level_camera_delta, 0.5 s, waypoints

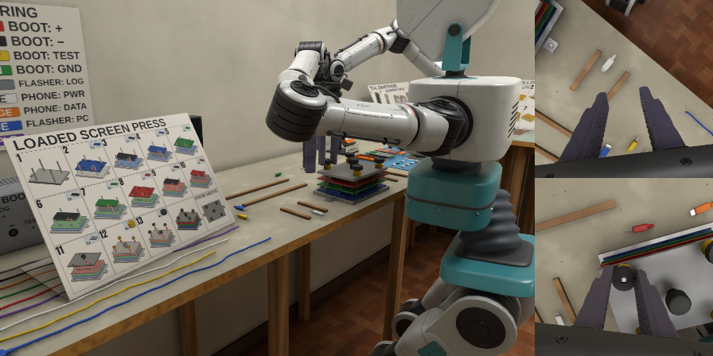R 176 288 1153, 0 100 0, 94 0 34, 28. L 100 249 949, 0 100 0, 2 0 -100, 41. Base. Camera 390, 0 28 96, 100 1 0

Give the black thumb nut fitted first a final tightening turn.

R500499500500533500491 L500500500500502500500 B500500500
